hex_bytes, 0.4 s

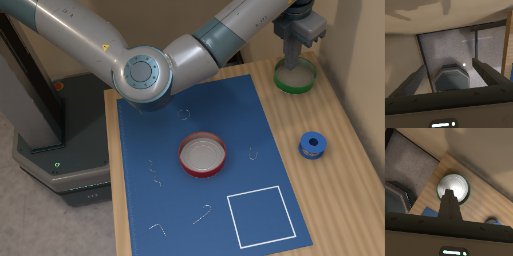R 188 685 635, 10 99 5, 60 -2 -80, 0. L 69 525 995, 0 100 0, 19 0 -98, 128. Camera 734, -6 83 56, 100 7 0

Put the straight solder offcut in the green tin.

7FA7FE8D58008007FFFFF8007FF8008008007FF000
